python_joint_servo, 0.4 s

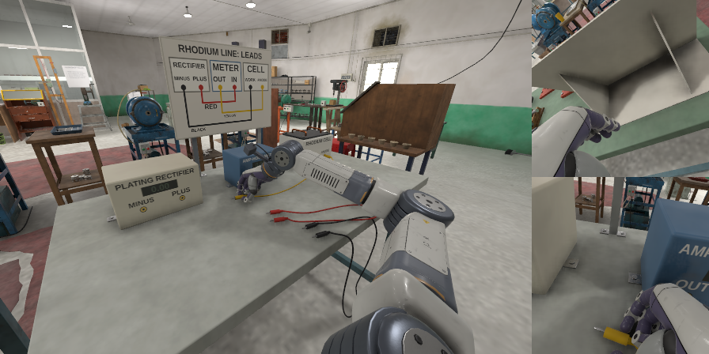R joints 116 96 -101 100 88 -61 44, 511 -525 -1, 23 40 -89, 87 -50 0, 10, tips 18 29 107, 18 64 108, 6 43 74, -10 40 66, -22 39 60. L joints 5 101 45 114 103 -97 31, 378 394 176, 0 0 -100, -100 0 0, 96, tips 15 12 123, 21 -106 124, 4 -106 125, -13 -107 122, -28 -104 102. Torso joints 388. Head -55 23. Camera 103 -76 335, 52 -76 -39, -82 -57 0
right.servo_j([2.024, 1.668, -1.756, 1.737, 1.536, -1.057, 0.767])
right.gripper.move(0.010)
right.move_thumb(0.018, 0.029, 0.107)
right.move_index(0.018, 0.064, 0.108)
right.move_middle(0.006, 0.043, 0.074)
right.move_ring(-0.010, 0.040, 0.066)
right.move_little(-0.022, 0.039, 0.060)
left.servo_j([0.092, 1.758, 0.777, 1.986, 1.805, -1.700, 0.547])
left.gripper.move(0.096)
left.move_thumb(0.015, 0.012, 0.123)
left.move_index(0.021, -0.106, 0.124)
left.move_middle(0.004, -0.106, 0.125)
left.move_ring(-0.013, -0.107, 0.122)
left.move_little(-0.028, -0.104, 0.102)
torso.move(0.388)
head.move(-0.964, 0.405)

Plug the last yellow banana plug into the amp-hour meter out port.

right.servo_j([2.012, 1.666, -1.766, 1.730, 1.536, -1.036, 0.763])
right.gripper.move(0.011)
right.move_thumb(0.018, 0.028, 0.107)
right.move_index(0.018, 0.065, 0.108)
right.move_little(-0.021, 0.039, 0.060)
left.servo_j([0.089, 1.763, 0.776, 1.985, 1.806, -1.696, 0.548])
